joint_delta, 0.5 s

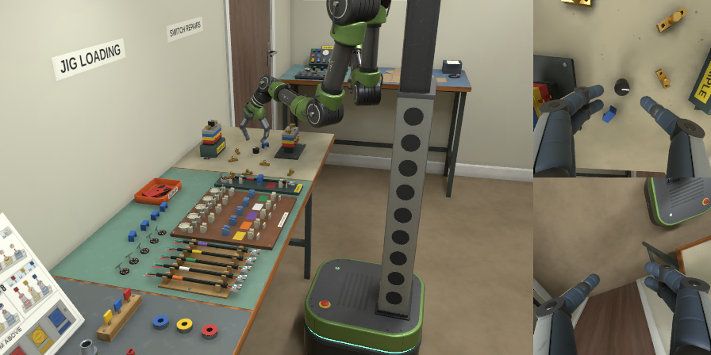R joints 69 -7 130 -22 -88 -151, 170 -569 178, 0 0 -100, 25 97 0, 62, tips 0 -40 145, 12 39 146, -12 39 147. L joints -39 12 88 -27 -70 -136, 510 -69 67, 0 0 -100, 100 5 0, 50, tips 0 34 145, 12 -33 146, -12 -33 147. Torso joints 704. Base. Camera -155 1704 743, 30 -86 -41, -95 -32 -2

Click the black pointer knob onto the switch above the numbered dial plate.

R500500500500500500501t500500500i500500500m500501500 L500501492498506505501t500501500i500499500m500499500 B500500500
